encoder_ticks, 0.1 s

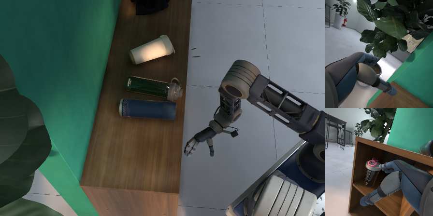R joints -21 68 -13 115 -76 -80 41, 538 111 544, -40 55 -73, 50 80 33, 81, tips 13 -14 101, 18 91 103, 3 94 103, -11 94 100. L joints 96 21 -13 147 102 85 -80, 314 477 860, 99 -10 -13, -10 -100 1, 81, tips 13 10 103, 18 -89 104, 3 -89 105, -11 -90 102. Torso joints 313. Camera 174 586 1845, 42 -33 -85, -64 -77 -2
1813,2825,1895,3355,1182,1137,2513,81,13,-14,101,18,91,103,3,94,103,-11,94,100,3142,2285,1898,3717,3210,3017,1134,81,13,10,103,18,-89,104,3,-89,105,-11,-90,102,313

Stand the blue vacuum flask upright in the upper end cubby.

1801,2766,1843,3371,1115,1123,2474,81,13,-15,101,18,95,101,3,94,103,-10,94,100,3143,2287,1898,3717,3210,3017,1132,81,13,10,103,18,-89,104,3,-89,105,-11,-90,102,314
